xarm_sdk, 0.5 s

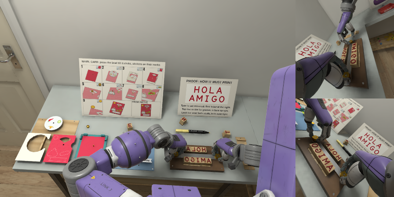R 430 -78 43, 0 1 -100, 93 38 0, 16, tips 15 32 124, 25 62 125, 6 65 125, -10 43 56. L 431 114 41, 0 0 -100, -51 86 1, 16, tips 18 -32 124, 23 -65 125, 5 -62 124, -10 -43 56. Base. Camera -17 260 894, 67 -1 -74, 4 -100 5
right.set_servo_cartesian([429.7, -78.0, 42.5, 179.8, -0.3, 112.1])
right.set_gripper_position(142)
right.move_thumb(15.1, 31.9, 123.6)
right.move_index(25.0, 61.5, 125.1)
right.move_middle(6.1, 64.5, 125.3)
right.move_ring(-10.1, 43.0, 55.8)
left.set_servo_cartesian([431.2, 114.2, 41.3, 179.7, -0.1, -149.5])
left.set_gripper_position(141)
left.move_thumb(17.9, -32.4, 123.9)
left.move_index(23.3, -64.7, 125.1)
left.move_middle(4.9, -62.0, 124.0)
left.move_ring(-10.0, -42.8, 55.6)
base.move(0.0, 0.0, 0.0)

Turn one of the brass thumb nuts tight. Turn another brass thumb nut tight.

right.set_servo_cartesian([430.0, -78.6, 42.8, 179.8, -0.3, 112.1])
right.set_gripper_position(12)
right.move_thumb(21.1, 62.0, 109.6)
right.move_index(21.2, 45.8, 119.2)
right.move_middle(5.4, 46.0, 116.6)
right.move_ring(-10.1, 43.0, 55.7)
left.set_servo_cartesian([431.9, 113.5, 42.3, 179.7, -0.2, -155.7])
left.set_gripper_position(11)
left.move_thumb(15.8, -62.4, 109.9)
left.move_index(21.6, -47.0, 118.3)
left.move_middle(6.0, -49.9, 118.3)
